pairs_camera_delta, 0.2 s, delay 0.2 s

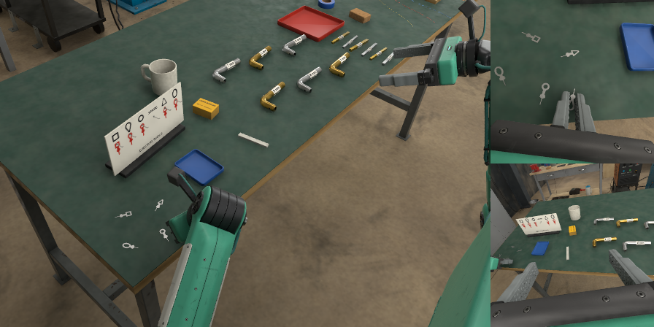R 298 -196 890, -83 -2 56, 46 -60 65, 110. L -126 125 924, -40 22 89, 79 -41 45, 10. Camera 761, 4 -71 -71

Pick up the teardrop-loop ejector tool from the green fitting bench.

R: position x=+0 y=+0 z=+0 rotation rx=+0.1 ry=+0.0 rz=+0.0 | L: position x=+5 y=+5 z=-1 rotation rx=-0.2 ry=-7.2 rz=-7.4
